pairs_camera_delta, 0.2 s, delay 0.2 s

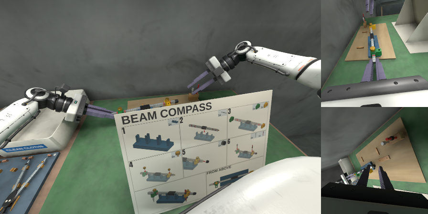R 167 -94 586, -70 53 48, 65 76 10, 32. L -237 38 543, 78 27 57, 30 64 -71, 10. Base. Head -25 42. Camera 462, 0 -75 -67

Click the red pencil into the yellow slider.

R: position x=+32 y=-24 z=+16 rotation rx=+22.7 ry=-3.8 rz=-26.1 | L: position x=+0 y=+0 z=-1 rotation rx=+0.1 ry=+0.4 rz=-0.1 grip=-10 | base forward=+0 left=+0 turn_left=+0.0
